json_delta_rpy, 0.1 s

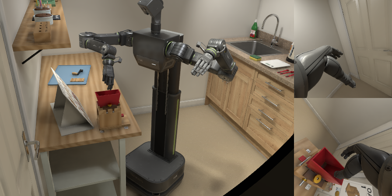R 492 22 261, 19 -12 -97, 52 85 0, 50, tips 13 8 104, 19 71 106, 5 71 105, -8 34 56, -18 32 50. L 390 502 450, 57 -25 -79, -79 -45 -42, 81, tips 13 10 103, 18 -89 104, 3 -90 105, -11 -90 102, -24 -88 86. Base. Camera 1412 1080 924, -68 -57 -47, -65 76 2

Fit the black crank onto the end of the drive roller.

{"right": {"grip": 0.52}}
